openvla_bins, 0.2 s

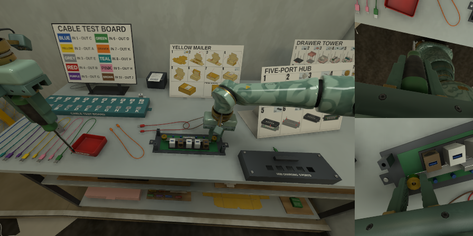R 152 82 554, 0 73 68, -99 -9 9, 21. L -307 -3 304, 0 74 68, 100 5 -5, 29. Base. Camera 475, 0 -74 -68

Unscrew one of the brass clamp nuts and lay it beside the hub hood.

128 128 128 128 83 86 1 128 128 128 128 128 128 44 128 128 128
